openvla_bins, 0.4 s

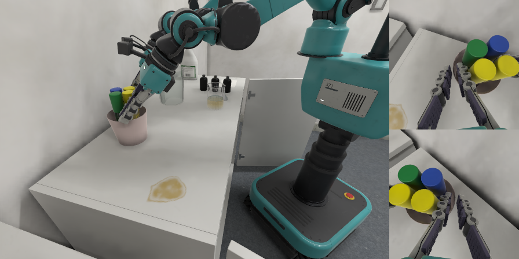R -210 -95 558, -55 82 15, -31 -37 88, 14. L -179 -40 467, -64 66 40, -23 -66 72, 13. Camera 1123, -2 -85 -53

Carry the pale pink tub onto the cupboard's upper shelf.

128 137 133 128 128 128 30 128 136 133 128 128 128 29
